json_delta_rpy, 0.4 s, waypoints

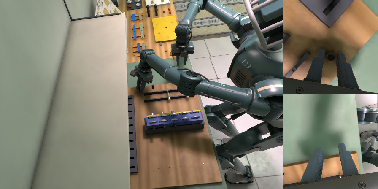R 377 -156 97, 0 0 -100, -98 -17 0, 28. L 599 -19 37, 27 21 -94, 64 -77 1, 23. Base. Camera 397 777 969, 15 -62 -77, -99 -11 -11

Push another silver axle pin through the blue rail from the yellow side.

{"left": {"position": {"x": 0.4, "y": 0.4, "z": -1.8}, "rotation": {"roll": -0.1, "pitch": 0.2, "yaw": 0.3}, "grip": 0.07}}
